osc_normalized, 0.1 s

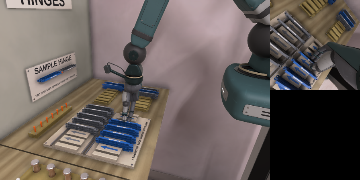R 449 143 50, -8 60 -80, 11 -79 -60, 15, tips 15 33 124, 24 63 125, 7 62 125. Base. Camera 215 647 414, 34 -85 -41, -92 -39 4

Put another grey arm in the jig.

[0.003, -0.009, 0.037, 0.000, 0.000, 0.014, 0.80, 0.000, 0.000, 0.000, 0.000, 0.000, 0.000, 0.000, 0.000, 0.000, 0.000, 0.000, 0.000]
